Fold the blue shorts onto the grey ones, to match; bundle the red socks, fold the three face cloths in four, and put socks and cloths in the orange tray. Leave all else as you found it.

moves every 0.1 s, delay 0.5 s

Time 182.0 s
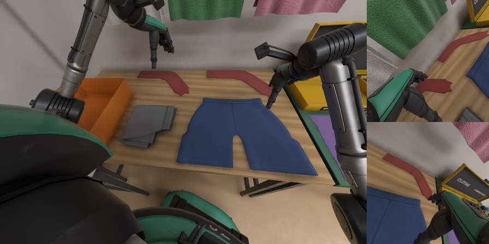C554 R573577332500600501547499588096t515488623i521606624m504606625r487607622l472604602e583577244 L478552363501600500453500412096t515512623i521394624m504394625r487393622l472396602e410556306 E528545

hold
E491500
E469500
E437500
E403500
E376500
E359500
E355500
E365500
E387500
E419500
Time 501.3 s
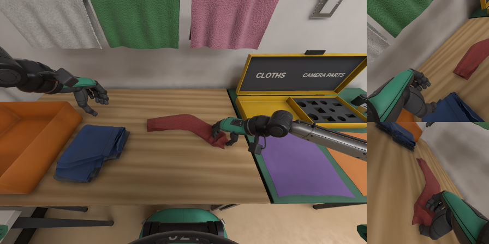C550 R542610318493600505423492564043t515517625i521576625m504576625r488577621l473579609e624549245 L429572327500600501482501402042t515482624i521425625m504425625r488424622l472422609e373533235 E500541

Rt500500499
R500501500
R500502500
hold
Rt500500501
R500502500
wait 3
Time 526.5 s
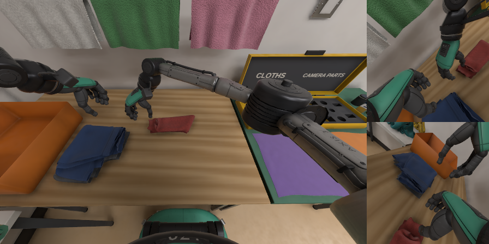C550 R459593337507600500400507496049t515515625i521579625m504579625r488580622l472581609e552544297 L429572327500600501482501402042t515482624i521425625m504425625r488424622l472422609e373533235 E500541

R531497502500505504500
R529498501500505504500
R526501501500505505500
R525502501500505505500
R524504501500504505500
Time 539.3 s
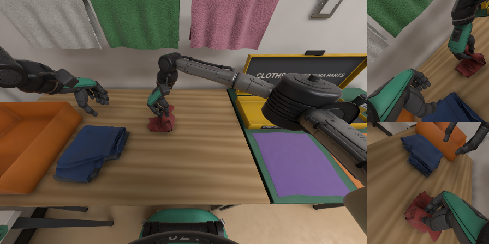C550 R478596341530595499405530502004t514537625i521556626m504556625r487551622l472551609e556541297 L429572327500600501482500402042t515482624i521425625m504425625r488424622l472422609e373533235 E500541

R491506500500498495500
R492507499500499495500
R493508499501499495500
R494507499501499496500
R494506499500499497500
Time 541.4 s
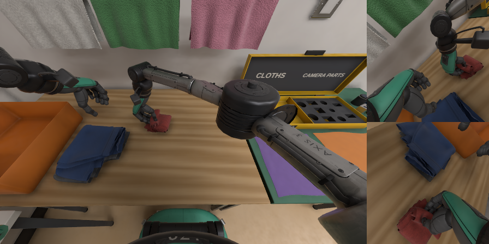C550 R465604341544590501410544498028t515526624i521570626m504570625r487569622l472569610e531542293 L429572327500600501482501402042t515482624i521425625m504425625r488424622l472422609e373533235 E500541

R495501500499500507500
R495500500499500507500
R495500500500500507500
R494500500500500506500
R494500500500500505500
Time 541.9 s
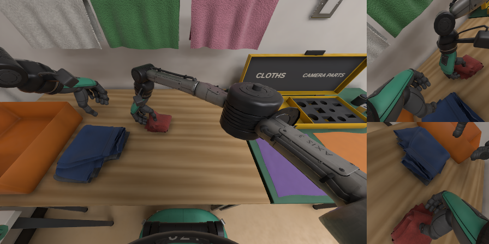C550 R461605340533594501406533498038t515520624i521573625m504573625r487574621l472576609e535544294 L429572327500600501482501402042t515482624i521425625m504425625r488424622l472422609e373533235 E500541

R492499500500500504500e499499500
R492498500500500504500
R492498500500500504500
R495499500
hold
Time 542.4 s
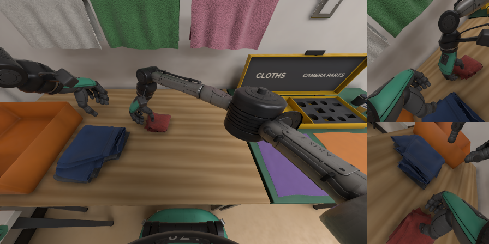C550 R458605341522598501403522497038t515520624i521573625m504573625r487574621l472576609e537547294 L429572327500600501482501402042t515482624i521425625m504425625r488424622l472422609e373533235 E500541

hold
hold
R500489500500501501500
R500479500
R500474500500502502500
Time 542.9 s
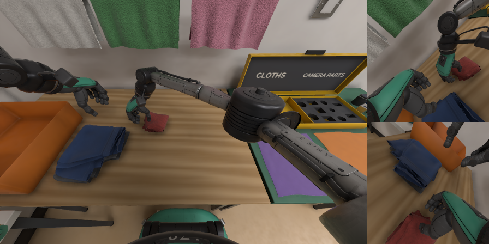C550 R455604341517598501402517497038t515520624i521573625m504573625r487574621l472576609e536546294 L429572327500600501482501402042t515482624i521425625m504425625r488424622l472422609e373533235 E500541

R500474499500503503500e511486505
R503475499500505503500
R508478499499506504500
R515479498499508505500
R521479498500510505500
R528480497501512505500
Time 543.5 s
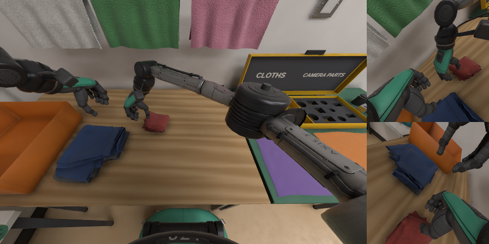C550 R454596340515599500401515500038t515520624i521573625m504573625r487574621l472576609e540542295 L429572327500600501482501402042t515482624i521425625m504425625r488424622l472422609e373533235 E500541

R533482496501513506500e551493499
R536484495500514505500
R536488495500515503500
R534491496500515501500
R532494496500514500500
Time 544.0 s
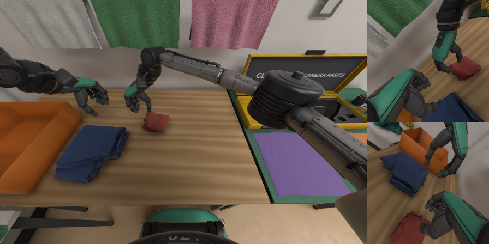C550 R461584340507600499401507514038t515520624i521573625m504573625r487574621l472576609e557539298 L429572327500600501482501402042t515482624i521425625m504425625r488424622l472422609e373533235 E500541

R531495496499514500500
R531495495499514500500
R531495495500513499500
R531496495500513499500e526492487
R531497495500513499500
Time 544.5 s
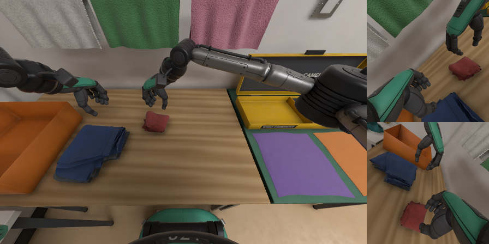C550 R479578337500600501408500540038t515520624i521573625m504573625r487574621l472576609e580536294 L429572327500600501482501402042t515482624i521425625m504425625r488424622l472422609e373533235 E500541

R530497495499513500500
R528498495499512500500
R526498495500512499500
R524499495500511499500
R523499496500510500500
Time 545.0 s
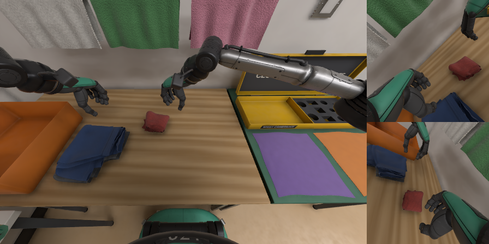C550 R496575335500600500421499561038t515520624i521573625m504573625r487574621l472576609e595533287 L429572327500600501482501402042t515482624i521425625m504425625r488424622l472422609e373533235 E500541

R521499496499509500500
R518499496499507499500
R511499498500504499500
hold
hold
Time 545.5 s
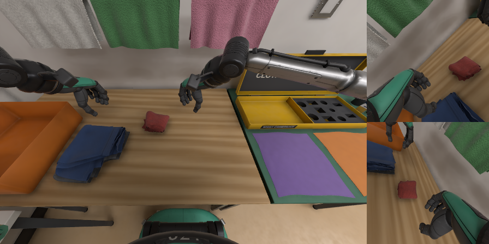C550 R510575332500600500436499577038t515520624i521573625m504573625r487574621l472576609e605533279 L429572327500600501482501402042t515482624i521425625m504425625r488424622l472422609e373533235 E500541

hold
R500501500e500496500 L500500500
Re500495499
Re500494498 L500501500e500495499
Re499493497 Le500493499
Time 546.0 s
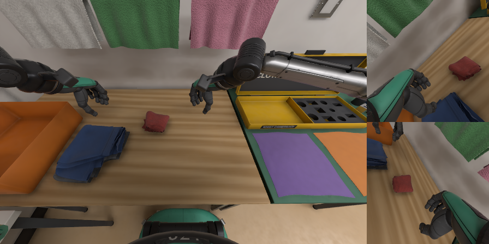C550 R516574331500600500444500583038t515520624i521573625m504573625r487574621l472576609e608532276 L429572327500600501482501402042t515482624i521425625m504425625r488424622l472422609e373533235 E500541

R500501499e499491497 Le501491499
Re498489496 Le501489498
R500502500e498488496 Le501488498
Re498485496 L500501499e501486498
R500502499e498487496 Le501488498
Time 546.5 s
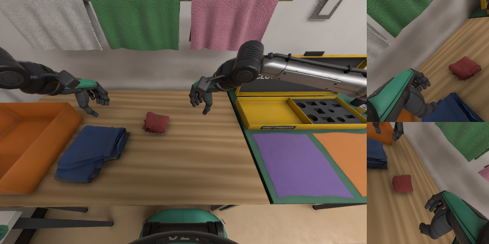C550 R516576332500600500443500582038t515520624i521573625m504573625r487574621l472576609e608532276 L429574328500600501482500402042t515482624i521425625m504425625r488424622l472422609e373534235 E500541

Re498487496 Le502487498
Re497486496 Le502487499
Re497485496 Le502487499
Re497485496 L499500499e502486499
R500500500e497486497 Le502487499
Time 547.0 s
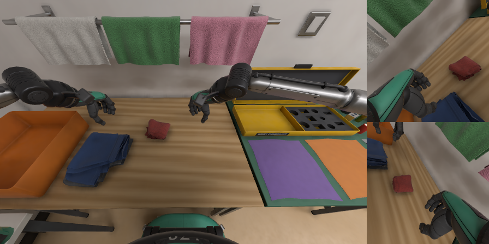C547 R516587336500600500443500582038t515520624i521573625m504573625r487574621l472576609e607535279 L429585332500600500482500402042t515482624i521425625m504425625r488424622l472422609e373538239 E500541

Re498489497 Le502489500
R501499500e498491498 L500500500e501492500
Re499493498 Le501494500
hold
hold
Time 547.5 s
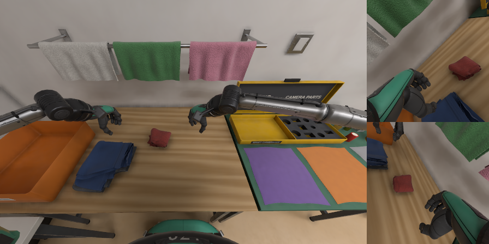C545 R516600340500600500443500582038t515520624i521573625m504573625r487574621l472576609e605541281 L429597336500600500482500402042t515482624i521425625m504425625r488424622l472422609e375543242 E500541

hold
hold
hold
hold
E496500
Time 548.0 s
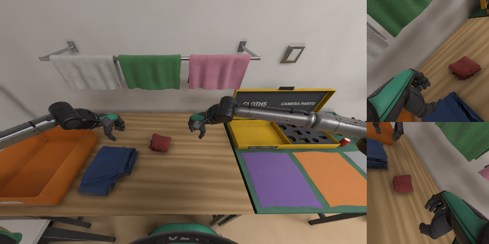C544 R516606342500600500443500582038t515520624i521573625m504573625r487574621l472576609e604544282 L429603338500600501482501402042t515482624i521425625m504425625r488424622l472422609e375547244 E500541

E478502
E448506
E414510
E384513
E363515
E353517
E355516
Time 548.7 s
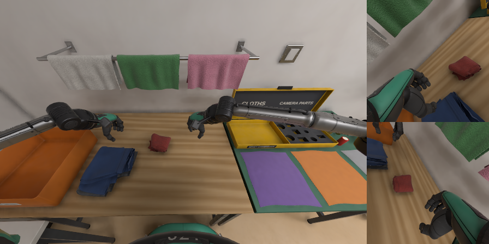C544 R511605343500600500440500580038t515520624i521573625m504573625r487574621l472576609e602543287 L424603335500600501487501401042t515482624i521425625m504425625r488424622l472422609e374547238 E497542

E370515
E396512
E431508
hold
hold
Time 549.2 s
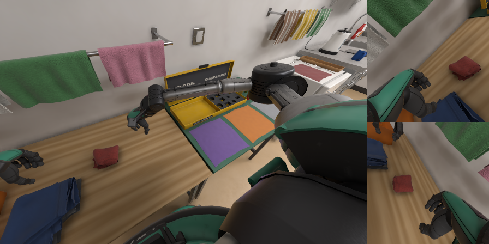C548 R440604327500600500404500528038t515520624i521573625m504573625r487574621l472576609e546542337 L375602268500600501549501413042t515482624i521425625m504425625r488424622l472422609e393545161 E460546

hold
hold
hold
hold
hold
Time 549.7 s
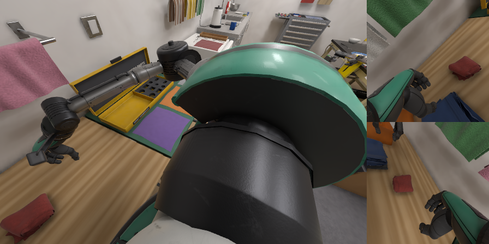C550 R403603291500600500401500483038t515520624i521573625m504573625r487574621l472576609e494541346 L370601210500600500582501443042t515482624i521425625m504425625r488424622l472422609e433544122 E435549

E509501
E531504
E562508
E596512
E623516
E642519
E648520
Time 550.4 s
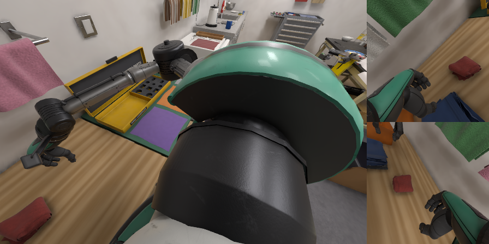C550 R405603294500600500401500486038t515520624i521573625m504573625r487574621l472576609e497541346 L370601213500600500581501441042t515482624i521425625m504425625r488424622l472422609e430544124 E436549

E642519
E623516
E594512
E558507
hold
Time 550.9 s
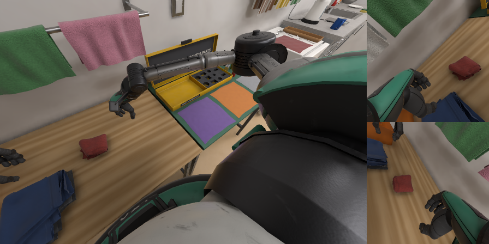C556 R460601339500600500411500546038t515520624i521573625m504573625r487574621l472576609e566539328 L385599294500600501531501405042t515482624i521425625m504425625r488424622l472422609e382542186 E472554

hold
hold
hold
hold
hold
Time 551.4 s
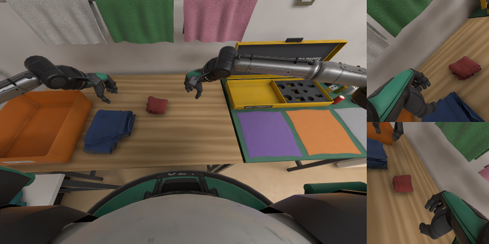C560 R515600346500600500443500582038t515520624i521573625m504573625r487574621l472576609e604538287 L428597341500600501483501401042t515482624i521425625m504425625r488424622l472422609e375541247 E499557

hold
B499498500
B498493500
B496487500
B494482500
B492477500
B490472500
B488467500
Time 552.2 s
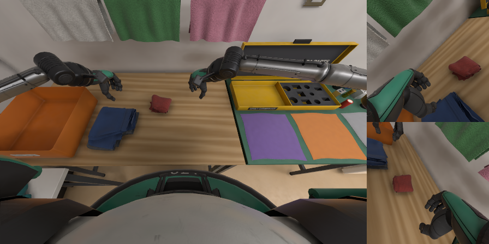C560 R517600346501600500444500583038t515520624i521573625m504573625r487574621l472576609e606538286 L429598342500600500482501402042t515482624i521425625m504425625r488424622l472422609e376541248 E500557

B487463499
B486459499
B485455500
B484452500
B483450499
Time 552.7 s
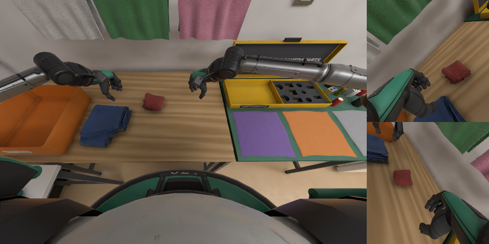C560 R517600346500600500444500583038t515520624i521573625m504573625r487574621l472576609e605538286 L429598342500600500482501402042t515482624i521425625m504425625r488424622l472422609e376541248 E500557

B482448499
B482446500
B482446500
B481446500
B481446499
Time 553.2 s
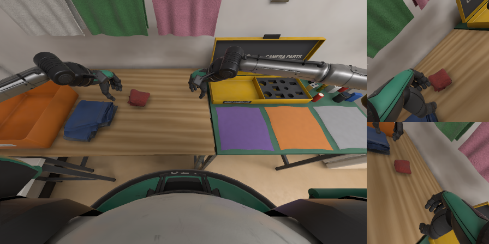C560 R517600346500600500444500583038t515520624i521573625m504573625r487574621l472576609e605538286 L429597342500600501482501402042t515482624i521425625m504425625r488424622l472422609e375541248 E500557

B482447499
B483449500
R499500500 B483451500
B484453500
B485456499
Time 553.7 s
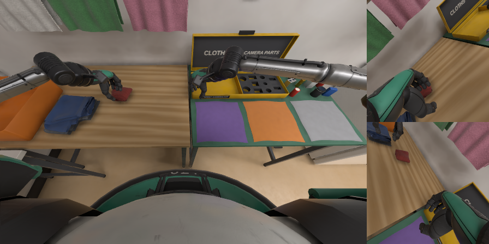C560 R517600346500600500444500583038t515520624i521573625m504573625r487574621l472576609e605538286 L429597342500600501482501402042t515482624i521425625m504425625r488424622l472422609e375541248 E500557

B487460499
B488465500
B489469500
B491474500
B493479500
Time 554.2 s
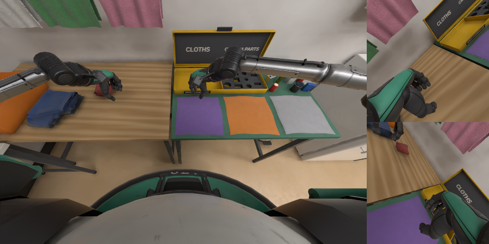C560 R516600346500600500444500583038t515520624i521573625m504573625r487574621l472576609e604538286 L429597342500600501482501402042t515482624i521425625m504425625r488424622l472422609e375541248 E500557

B494484500
B496489500
hold
hold
hold
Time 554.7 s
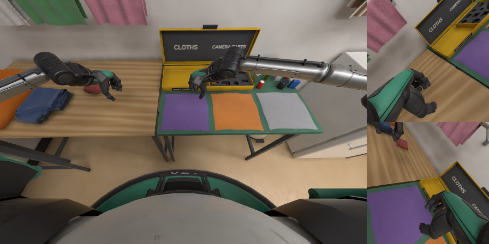C560 R516600346500600500444500583038t515520624i521573625m504573625r487574621l472576609e604538287 L429597342500600501482501402042t515482624i521425625m504425625r488424622l472422609e375541249 E500557

hold
hold
hold
R502502496500501500500t500504500i500497500m500496500r500496500l500496500 L507502497500501500500t500495500i500504500m500505500r500504500l501505500
R503505492500502500500t500505500i500496500m500495500r500495500l500495500 L514505495500502500500i500505500r500505500l501506500
